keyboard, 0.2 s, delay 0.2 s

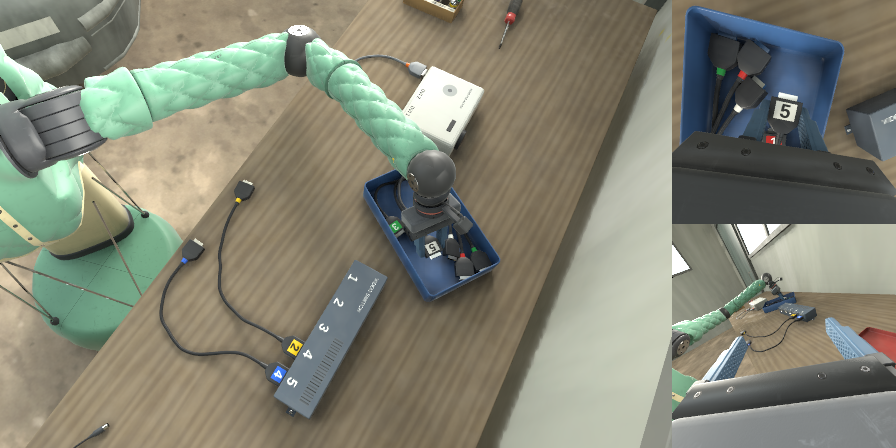R -525 766 -98, 87 7 48, 47 12 -87, 110. L 222 959 370, 15 93 -33, -91 0 -42, 39. Camera 1014, 2 92 40, 100 -2 0

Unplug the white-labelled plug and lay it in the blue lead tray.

L> a2 f7 w2 q1 x10
